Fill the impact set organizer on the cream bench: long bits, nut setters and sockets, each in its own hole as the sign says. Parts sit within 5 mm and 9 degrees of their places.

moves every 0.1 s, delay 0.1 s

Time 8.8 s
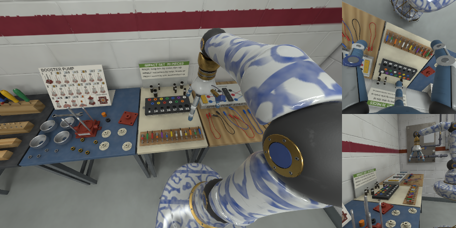C551 R534597346501600499400501504142t500418647i571541647m429541647e541527265

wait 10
R500499500t500506500i495497500m505497500
Rt500512500i490494500m510494500
R500499500t500511500i490494500m510494500
Rt500509499i491495499m509495499
Rt500506500i491495500m509495500
Rt500505500i490495500m510495500
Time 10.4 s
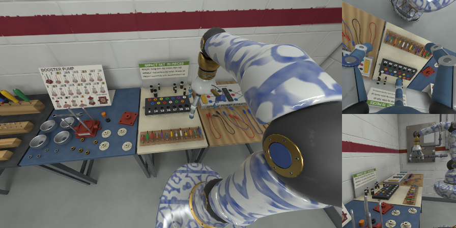C551 R534597346501600499400501504122t500431647i559534647m441534647e541527265

Rt500506500i490494500m510494500
Rt500507500i490494500m510494500
Rt500508500i490494500m510494500 B504506504
Rt500508500i490494500m510494500 B512518512
Rt500508500i490494500m510494500 B521531521
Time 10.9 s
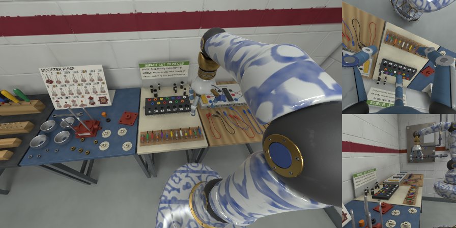C551 R534597346500600500400500504089t500442647i543525647m457525647e539527266

Rt500508500i490494500m510494500 B527540527
Rt500509500i489494500m511494500 B530544530
Rt500510500i489494500m511494500 B528543529
Rt500512500i489494500m511494500 B524536524
Rt500512500i489494500m511494500 B517525517
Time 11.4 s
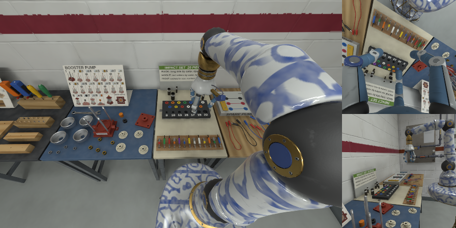C551 R535597345501600499400501504057t500456647i528516647m472516647e540527266

Rt500512500i490494500m510494500 B508512508
Rt500513500i495497500m505497500
Rt500513500i496497500m504497500
Ri498499499m502499499
Rt500502498i493496497m507496497
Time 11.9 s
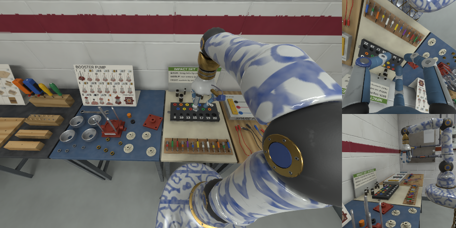C551 R534597346501600499400501504030t500474647i518511647m482511647e541527265

Rt500502500i499499500m501499500
Rt500502500i499500500m501500500
Rt500506499i497498499m503498499
Rt500501500i501501500m499501500
Rt500501501
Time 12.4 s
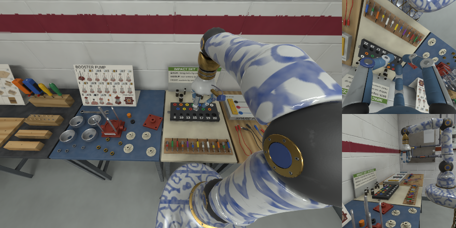C551 R534597346501600499400501504018t500481646i514508646m486508646e541527265

Rt500500501
R501501501500501500500
R503503502499505500500
R508507504499512499500
R512512507498519499500
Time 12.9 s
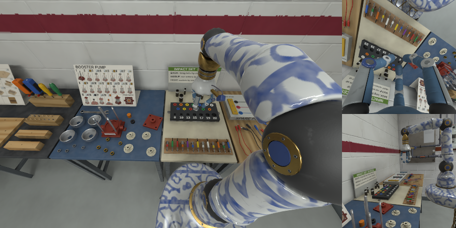C551 R535598346501600499400501507021t500481647i516509646m484509646e541527266

R517517509497525499500
R521522511497531498500
R525526510496537497500
R529529509496541496500
R534533508496545495500
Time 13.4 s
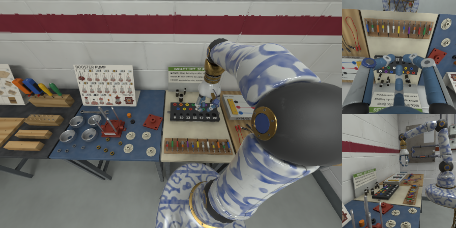C551 R546609351502600491421507561021t500481647i516509646m484509646e543529278

R536536506495549494500e513507529
R537539503495552493500e517509530
R539540500495553492500e518511529
R538541495494553491500e519513528
R538541492494552490500e521514526
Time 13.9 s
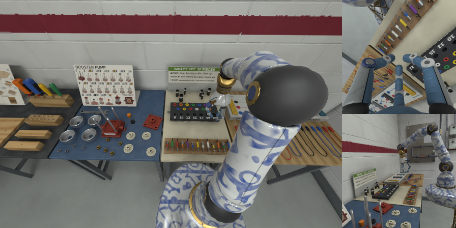C551 R566630352501598479505521598021t500481647i516509646m484509646e551534294

R536541489494550489500e522514524
R533539487494548489500e523515521
R529537485494545490500e523515517
R526534484494541490500e522515514
R521529484494536491500e520513511
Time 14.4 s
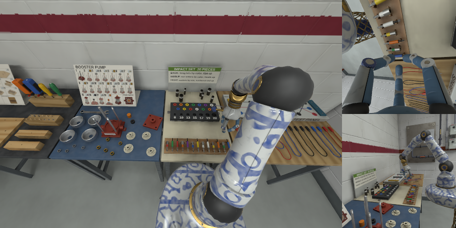C551 R583650345496595469578523559021t500481647i516509646m484509646e561541304

R517525485495531492500e517512508
R514521487496525493500e514510506
R510516490497519494500e511508504
R506510493498512496500e508505503
R503505496499506498500
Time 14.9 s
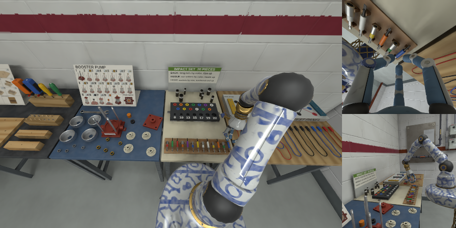C551 R591663338490593464599513508021t500481647i516509646m484509646e570547309

hold
hold
R500499500500500500500
hold
R500502500
R500507498
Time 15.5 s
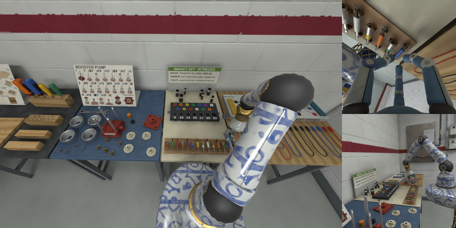C551 R592664337490592463599512502021t500481647i516509646m484509646e572548309

R501512496
R501515496
R501514497500499500500
R500511498
R500507499
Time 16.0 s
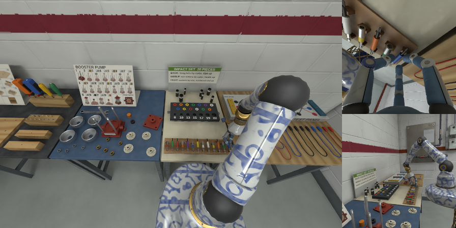C551 R592671335490592463599512503021t500481647i516509646m484509646e573551311

hold
hold
R500500500t500502500i500499501m500500501
Rt500505500i497498501m503498501
Rt500505500
Rt500501500i495497500m505497500
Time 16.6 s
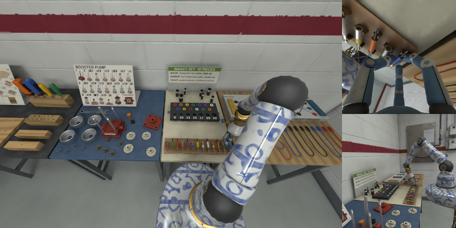C551 R592672335490592463599512503020t500483647i516509647m484509647e574551312

Ri500499499m505497499
Rm505497499
Rt500500499m505497500
Rt500502499i499499500m500499500
Rt500506498i494496498m503498498
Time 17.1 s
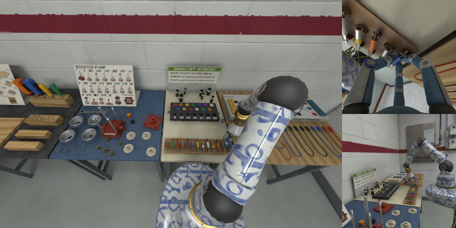C551 R592672335490592463599512503014t500482647i514509647m491506647e574551312

Rt500510496i490494495m507495494
Rt500511495i489493494m510493493
Ri492493495m508494495
Ri497494497m505493496
Ri498494498
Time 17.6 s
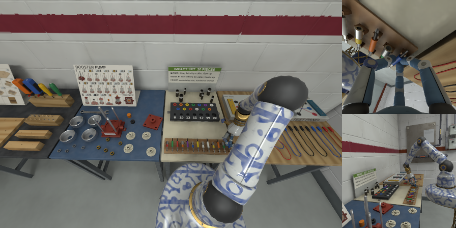C551 R592672335490592463599512503007t500484647i507507644m495505644e574551312

Ri498493498m504493497
hold
R499493501501500500500i498493498m503492497
R498484504504501499500
R495479512509502497500
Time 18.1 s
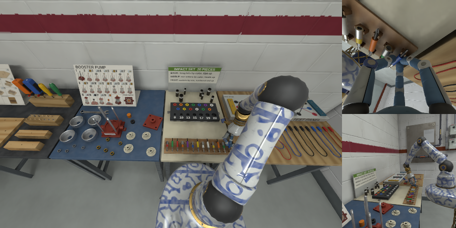C551 R592671335490593463599512503007t500484647i508507645m495505645e573551311

R491479520514502496500
R488481527517502495500
R486484530519502495500i499493498m502491497
R485486532519501495500
R485488532519501496500
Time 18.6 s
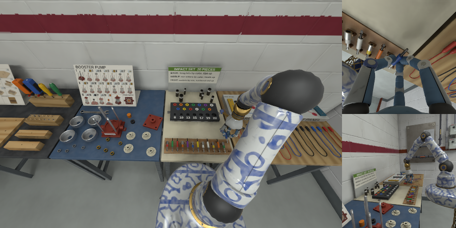C551 R588661347497599489600503501007t500484647i508506645m495505645e565541302

R484489532519501496500
R485490533519501496500
R485491533520500497500
R485492533520500497500
R485493534520500497500i500493498m501491496
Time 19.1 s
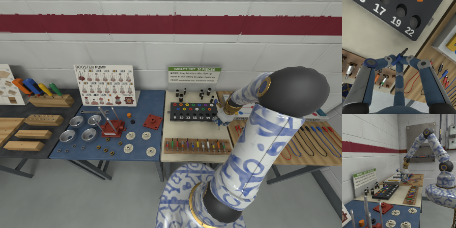C551 R580656366505597524600495499007t500484647i509506645m495505645e559537297

R484494534520499498500
R484495534519499499500
R484495534520499499500
R484497535520499499500
R485498535520499500500e505512519
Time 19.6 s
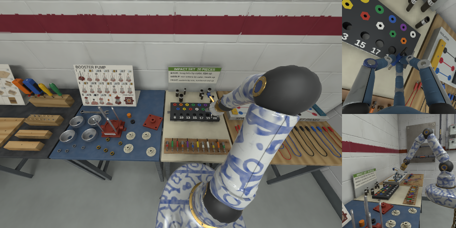C551 R571652386508582557600491498007t500484647i509506645m494505645e557537299

R484499535520499501500e506515523
R484501535520499501500
R485504535520499501500
R486508534520499502500
R489513525516499502500
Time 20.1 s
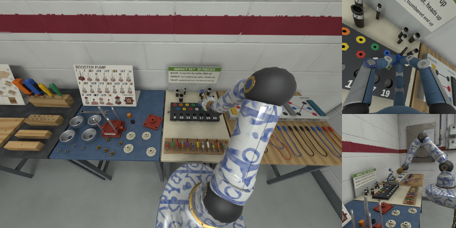C551 R563651406507557582600493496007t500484647i509505645m494505645e561546312

R494518514511499501500
R497513506506499501500
Rt500511495
R500501500501500500500
hold
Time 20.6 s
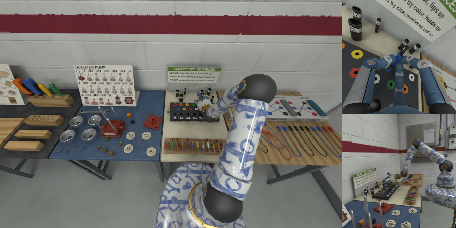C551 R560656414505541591600496497007t500484647i509506645m494505645e565557322

hold
hold
R501503499505500500500
R501506500511500501500
R502507500513500501500
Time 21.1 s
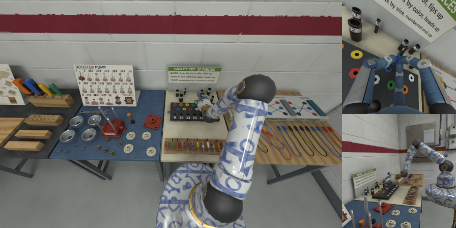C551 R560657414505536593600496496007t500484647i509506645m494505645e567561325

R501505499513500501500
R500503499508500501500
hold
R500500500501500500500
hold
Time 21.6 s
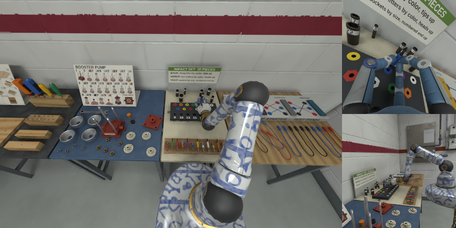C551 R560659414505523597600498496007t500484647i509506645m494505645e569568329

hold
hold
R500500500
R500501500
R500502500
R500503500
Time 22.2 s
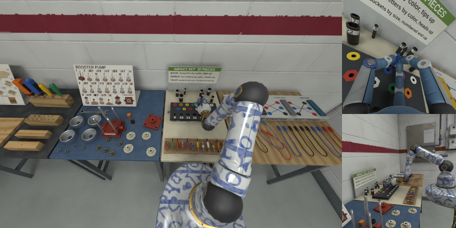C551 R560659414505522597600498496007t500484647i509506645m494505645e569568329

R500504500
R500504500
R500503500
hold
hold
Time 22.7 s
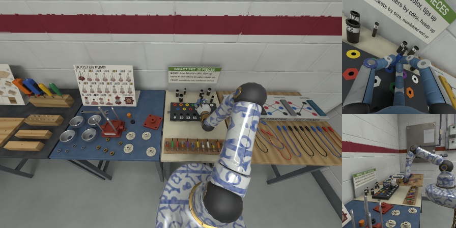C551 R560661414505522597600498496007t500484647i509506645m494505645e570570330

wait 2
R500501500
R500502500
R500503500
R500503499t500509496i500496499m502495498
R500503499t500503499i500498500m500498500
Rt500499500i501500500m499500500
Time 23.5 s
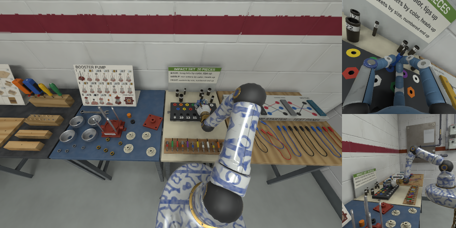C551 R560662414505522597600498496007t500484647i509506645m494505645e570571330

Rt500498500i501500500m498500500
R500500500t500498500i502501500m498501500
Rt500497500i504502501m494503501
Rt500499500i505503501m493504501
Rm493503501
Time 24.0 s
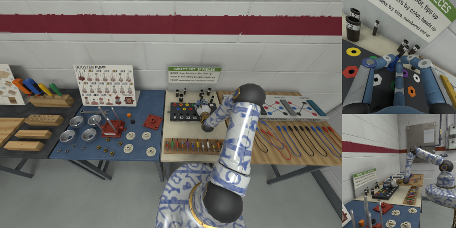C551 R560663414505522597600498496012t500481647i511507645m492506645e570572331

R500499498i503502501m495502501
R500496491499500500500m495502501
R500492482497500500500
R502491477491500499500
R504493475485501498500
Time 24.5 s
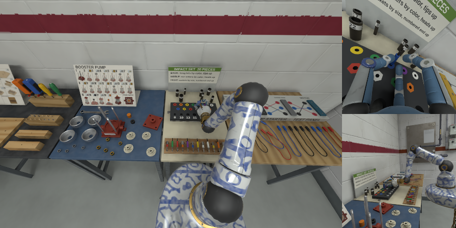C551 R560661410505524597600498496021t500481647i515509647m484510646e570568329

R505495475483501498500
R505496474482501498500i501500500m500499500
R506497474481501499500
R506497474481501499500
R507498475481501500500
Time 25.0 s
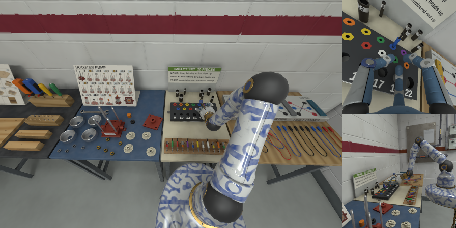C551 R563660394507555583600494496022t500481647i516509647m483509646e563547312

R507498475481501500500
R507498475481501501500
R506498475481500501500
R507499475481500501500
R508499475481501501500
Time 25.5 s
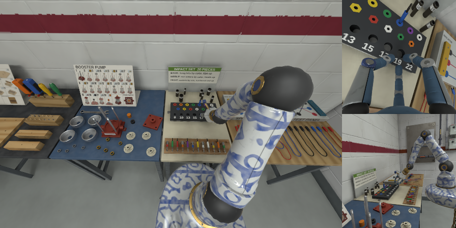C551 R566659381507578562600493497022t500481647i516509647m483509646e559539302

R507499475481501502500
R507500476481500502500
R508500476481500502500
R508501476481500503500
R508501476482499503500
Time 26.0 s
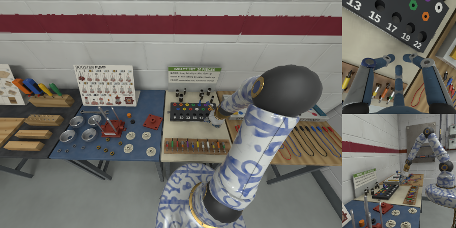C551 R570660366504595532600496498022t500481647i516509647m483509646e555536297

R508501476482499503500e507504504
R508502476481499503500
R508503476481499503500
R508504477482498504500
R507504477482498504500
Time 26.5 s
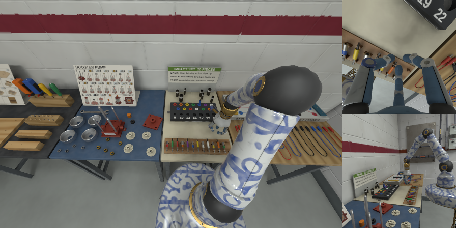C551 R574661350497600496600503500022t500481647i516509647m483509646e559538300

R507505477482498504500
R507506478483498504500
R505508482485498504500
R503509487488498503500
R502506494
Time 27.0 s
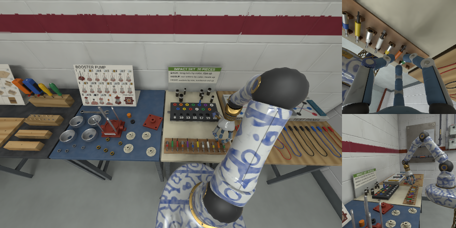C551 R577663338491594468599511502022t500481647i516509647m483509646e563543307

hold
hold
hold
hold
R500505500
